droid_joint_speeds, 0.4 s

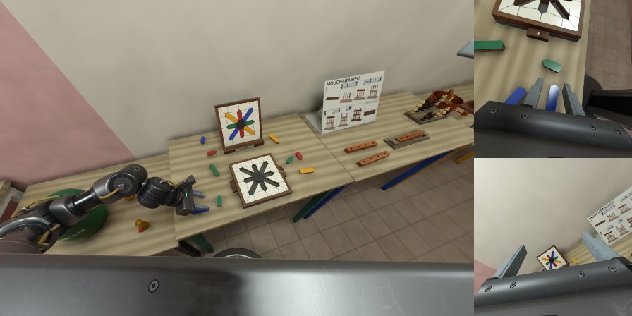R joints 59 117 -35 144 -21 -10 -33, 420 -413 1367, 95 26 -16, 18 -90 -41, 110. L joints 29 46 -54 128 -62 -30 -113, 361 143 865, 18 -56 -81, -95 -30 0, 39. Torso joints 801. Base. Head 1 53. Camera 124 2 1488, 60 1 -80, 2 -100 0

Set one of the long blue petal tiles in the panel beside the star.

[0.00, 0.00, 0.00, 0.00, 0.00, 0.00, 0.00, 0.00, -0.20, 0.13, 0.04, -0.04, 0.19, 0.03, -0.29, 0.64, 0.000, 0.000, 0.000, 0.000, 0.00, 0.00]
